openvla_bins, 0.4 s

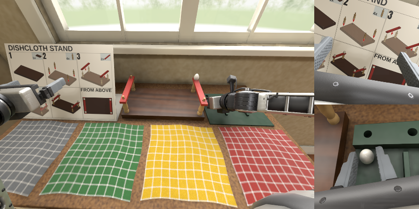R 250 -14 587, -12 -3 99, 99 -11 12, 31. L -337 -59 348, -13 -50 86, 99 -9 10, 110. Base. Head -18 42. Camera 406, 0 -74 -67

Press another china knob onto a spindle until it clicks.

128 128 128 128 128 128 1 128 128 128 128 128 128 255 128 128 128 128 128
